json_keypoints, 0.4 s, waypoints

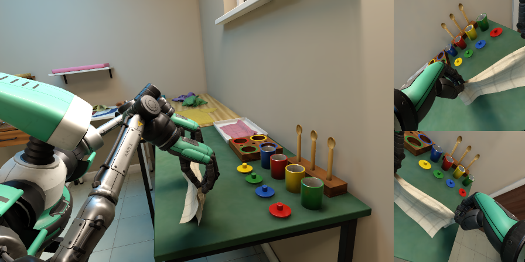R 572 -136 891, -1 0 -100, 100 1 -1, 0, tips 17 43 122, 21 57 125, 4 56 125, -13 52 121, -28 54 110. L 576 61 890, 1 0 -100, -100 0 -1, 0, tips 16 -43 123, 22 -55 125, 4 -53 124, -13 -51 122, -28 -52 109. Base. Camera 520 -627 1189, 11 94 -31, 98 -15 -11
{"right": {"points": [572.5, -136.6, 1011.1, 561.8, -136.3, 891.2, 581.8, -136.1, 891.1], "thumb": [16.5, 43.2, 122.2], "index": [21.4, 56.6, 124.8], "middle": [4.0, 55.8, 124.8], "ring": [-12.8, 51.8, 121.5], "little": [-28.1, 54.0, 109.5]}, "left": {"points": [575.5, 61.8, 1009.8, 566.1, 61.5, 889.7, 586.1, 61.4, 889.8], "thumb": [15.7, -43.0, 122.6], "index": [21.5, -55.3, 125.3], "middle": [4.2, -53.4, 123.7], "ring": [-12.8, -50.5, 121.7], "little": [-27.8, -52.1, 109.3]}, "base": [0.0, 0.0, 0.000]}

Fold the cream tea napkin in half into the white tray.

{"right": {"points": [605.5, -136.5, 985.2, 595.8, -136.1, 865.1, 615.8, -135.8, 865.2], "thumb": [17.0, 55.8, 116.8], "index": [20.1, 48.2, 121.3], "middle": [4.3, 52.4, 122.0], "little": [-27.8, 55.8, 109.5]}, "left": {"points": [609.1, 62.1, 987.0, 600.3, 61.5, 866.9, 620.3, 61.5, 867.1], "thumb": [16.8, -56.0, 117.1], "index": [20.4, -45.4, 121.5], "middle": [3.8, -51.9, 121.8], "ring": [-12.8, -51.3, 121.7], "little": [-27.5, -53.6, 109.3]}, "base": [-0.2, 0.0, 0.000]}
